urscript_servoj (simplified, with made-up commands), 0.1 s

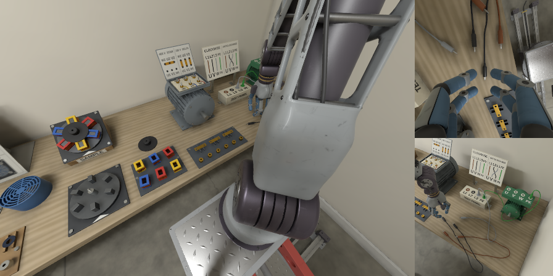R joints 47 22 121 -3 37 154, 604 -338 91, -2 -3 -100, -95 32 1, 23, tips 19 -20 147, 18 20 146, -18 20 147, -18 -20 146. Torso joints 359. Base. Camera 293 148 525, 53 -35 -78, -55 -84 0
servoj([0.8187, 0.3779, 2.1157, -0.0557, 0.6397, 2.6965])
rq_move(208)
set_thumb([0.019, -0.020, 0.147])
set_index([0.018, 0.020, 0.146])
set_middle([-0.018, 0.020, 0.147])
set_ring([-0.018, -0.020, 0.146])
set_torso([0.359])
set_base([0.000, 0.000, 0.0000])

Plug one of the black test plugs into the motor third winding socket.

servoj([0.8374, 0.4549, 2.1275, -0.0632, 0.5507, 2.6957])
set_index([0.018, 0.019, 0.146])
